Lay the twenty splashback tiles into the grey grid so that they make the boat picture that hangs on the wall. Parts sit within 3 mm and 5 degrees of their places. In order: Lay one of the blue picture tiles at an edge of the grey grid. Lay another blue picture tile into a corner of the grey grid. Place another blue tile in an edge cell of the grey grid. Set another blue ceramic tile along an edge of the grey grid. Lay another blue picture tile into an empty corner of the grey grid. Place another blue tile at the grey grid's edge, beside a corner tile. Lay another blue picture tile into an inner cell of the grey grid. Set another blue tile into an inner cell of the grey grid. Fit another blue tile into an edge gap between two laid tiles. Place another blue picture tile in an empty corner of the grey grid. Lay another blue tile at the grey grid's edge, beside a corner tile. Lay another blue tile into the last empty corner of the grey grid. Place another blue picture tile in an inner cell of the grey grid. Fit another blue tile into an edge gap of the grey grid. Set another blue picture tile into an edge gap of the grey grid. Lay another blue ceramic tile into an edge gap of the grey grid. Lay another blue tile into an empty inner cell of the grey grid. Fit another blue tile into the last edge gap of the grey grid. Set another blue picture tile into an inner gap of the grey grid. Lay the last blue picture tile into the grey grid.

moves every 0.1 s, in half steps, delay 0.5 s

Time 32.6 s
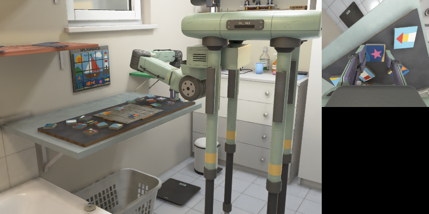C515 R521611721500600500533500406046e475545643

R446498397497478499500e437510405
R444500396499476498500
R445502398497476499500
R442500394498476501500e461494387
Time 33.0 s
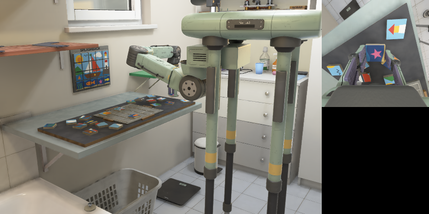C515 R517604714500600501539501408046e470541636

R445500395498478501500e470494386
R444500396497478499500e478492379
R445500398497478499500e486494376
R445500398497478499500e494498376
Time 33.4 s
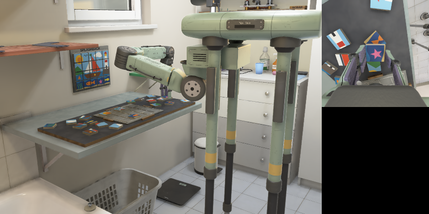C515 R506603694500600501553501415046e458541616

R449502405497480499500
R456510419499482498500
R470514446500488500500
R483514466498492501500
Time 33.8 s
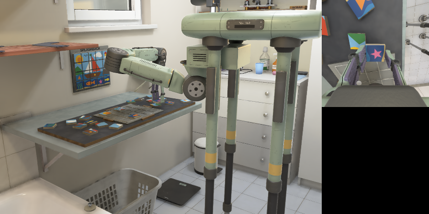C515 R495603672500600501566501425046e451540592

R492510484498496501500
hold
hold
hold
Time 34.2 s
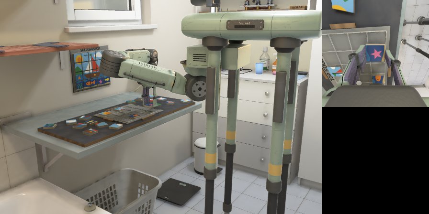C515 R485604654500600500575500434046e451541568

R498506501
R497514499e500500500
R500516500
R500514500
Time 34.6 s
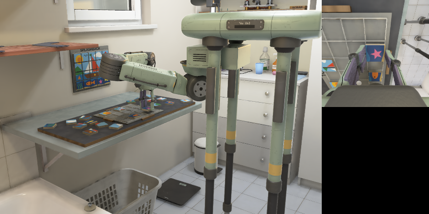C515 R482606648500600500579500438046e452543563

R500508500
R500504500500500500513
R500502500
hold
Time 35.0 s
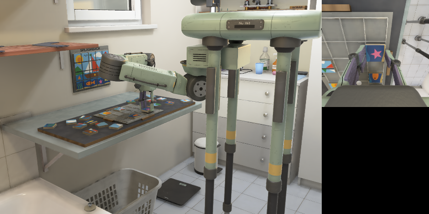C515 R482608648500600500579500438046e452543563

hold
R500498500
R500488500
R501476502
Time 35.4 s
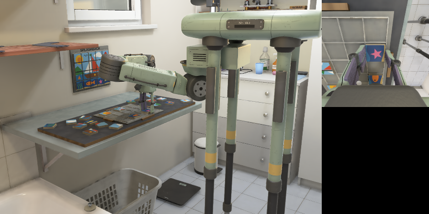C515 R482610648500600500579500438049e451544563

R510470512500502500500
R523470525500506500500
R545482549500510500500e497480570
R563494569500514500500e497482599
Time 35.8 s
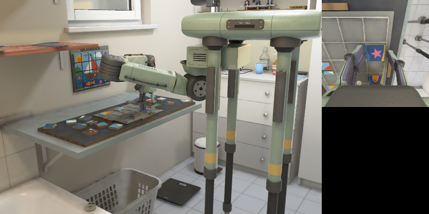C515 R482610648500600500579500438060e451544563

R578500590499520498500e500486628
R587500599500522500500e509492641
R588500598500522500500e521494641
R588500598502522499500e532498636
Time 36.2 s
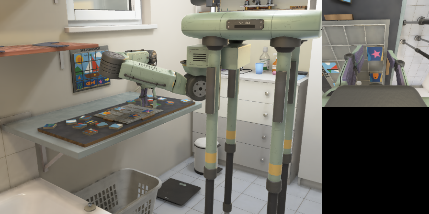C515 R484604650500600500578500437060e451541566

R591500603502522499500e542502634
R589500600503520501500e552506626
R588500598503520501500e559508619
R587500599502522499500e564512611
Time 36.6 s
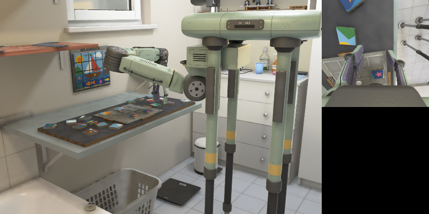C515 R501604670500600499568500426060e452538591

R572510584502518499500e561514592
R559518567502514499500e552516571
R537520543503510501500
R521518525
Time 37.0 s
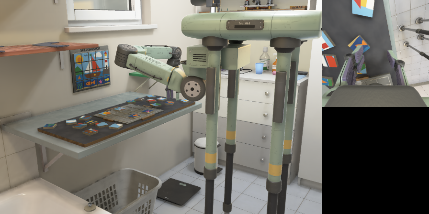C515 R519603691500600499556500417060e460538618

R506512510
hold
hold
hold
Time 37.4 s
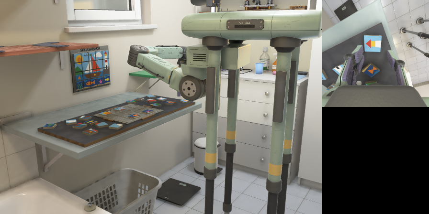C515 R534606707500600499545499411060e472541639

R498512501500502500500
R498522501499504498500
R498524501
R497516499500500500481
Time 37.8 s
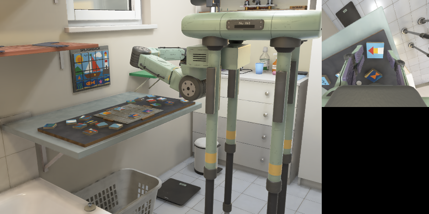C515 R535608709500600500544500410060e475543642

R500508500
hold
hold
hold
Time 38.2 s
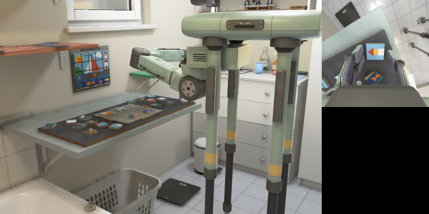C515 R535610709501600500543499409060e475544642

hold
R499498498500500500492
R499486498
R497474499
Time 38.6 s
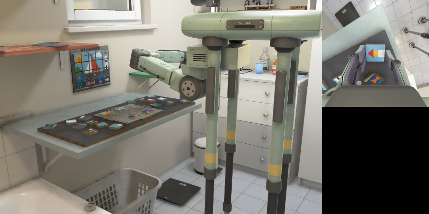C515 R535612709500600500543500410047e474545642

R483464496500498500500
R467462490500494500500e483478473
R438472478500490500500e468476454
R411482469500484500500
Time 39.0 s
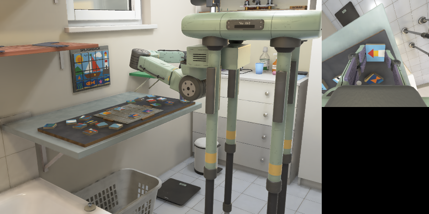C515 R535612709500600500543500410047e474545642

R388492462500480500500
R376498458500478500500e443500413
R375502456498478501500e451500415
R375500456498478501500e457500414
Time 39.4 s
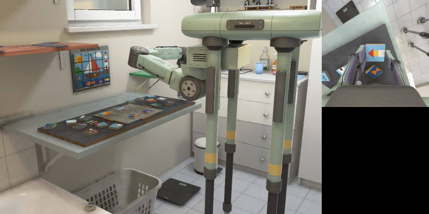C515 R531605707500600500545500411046e473542640

R375500456498478501500e465498415
R375500456500478500500e471498417
R372500455500478500500
R376500458498478501500
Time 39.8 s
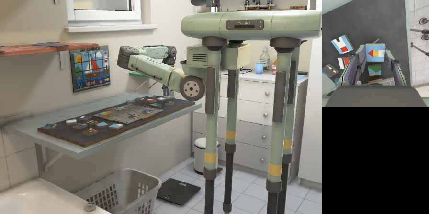C515 R511603700500600501555500417046e462541624

R394506463498482501500
R418512472499486503500e490506459
R446514482501490502500e496502474
R470512490
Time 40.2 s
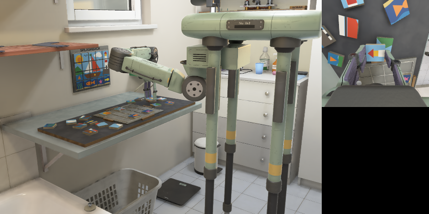C515 R485603691500600500568500427046e454541606

R488508496
hold
hold
hold
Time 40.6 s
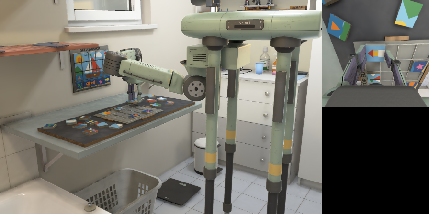C515 R462605683500600500578500437046e451543594

hold
R501506502498498501500
R501514502
R500518500
R500514500
R500508500
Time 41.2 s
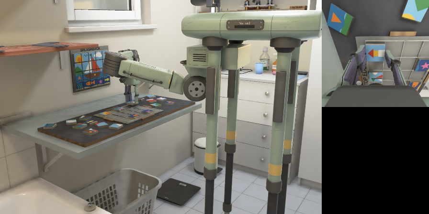C515 R459606682500600500578500438046e450544592

R500504500500500500512
hold
hold
hold
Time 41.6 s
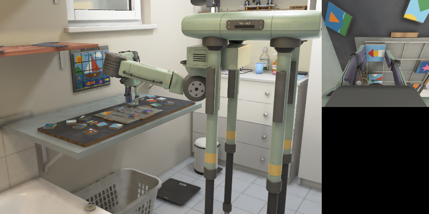C515 R459609682500600500579500439046e450545592

R500498500
R500488500
R503478501
R511470510
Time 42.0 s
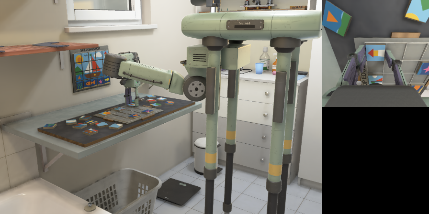C515 R459610682500600500579500439053e450545592

R521470522
R540480541500498500500e512486545
R557494556e516488559
R571500571500498500500e522494579
